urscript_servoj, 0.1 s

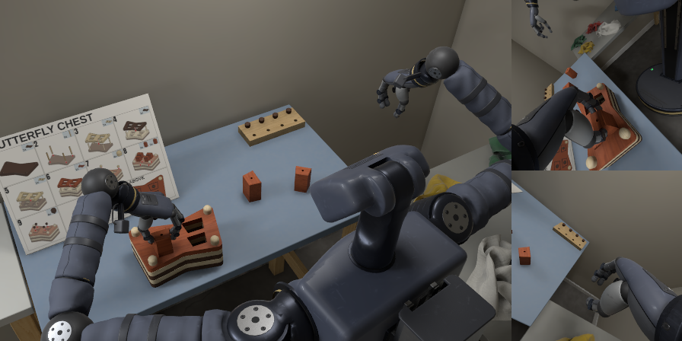R joints 126 94 -92 117 86 -88 27, 418 -451 253, 0 0 -100, 100 -9 0, 32, tips 15 23 124, 23 70 126, 6 71 125, -10 40 66, -22 39 60. L joints 80 55 -68 97 118 -86 -61, 476 205 136, 0 -1 -100, 24 97 0, 35, tips 14 -20 124, 23 -69 125, 6 -71 126, -10 -43 56, -22 -42 51. Torso joints 667. Base. Camera -297 500 1147, 57 -42 -71, -58 -81 1
servoj([2.1910, 1.6447, -1.6046, 2.0368, 1.4928, -1.5373, 0.4709]) # right
rq_move(169) # right
set_thumb([0.015, 0.023, 0.124]) # right
set_index([0.023, 0.070, 0.126]) # right
set_middle([0.006, 0.071, 0.125]) # right
set_ring([-0.010, 0.040, 0.066]) # right
set_little([-0.022, 0.039, 0.060]) # right
servoj([1.3912, 0.9597, -1.1943, 1.6926, 2.0674, -1.4929, -1.0607]) # left
rq_move(162) # left
set_thumb([0.014, -0.020, 0.124]) # left
set_index([0.023, -0.069, 0.125]) # left
set_middle([0.006, -0.071, 0.126]) # left
set_ring([-0.010, -0.043, 0.056]) # left
set_little([-0.022, -0.042, 0.051]) # left
set_torso([0.667])
set_base([0.000, 0.000, 0.0000])

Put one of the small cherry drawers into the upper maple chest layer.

set_index([0.023, 0.071, 0.126]) # right
set_little([-0.021, 0.039, 0.059]) # right
servoj([1.3458, 0.9676, -1.2022, 1.7027, 2.0422, -1.4593, -1.0872]) # left
rq_move(202) # left
set_thumb([0.015, -0.034, 0.121]) # left
set_index([0.023, -0.063, 0.124]) # left
set_middle([0.006, -0.064, 0.123]) # left
set_ring([-0.011, -0.042, 0.056]) # left
set_base([0.000, 0.000, 0.0002])
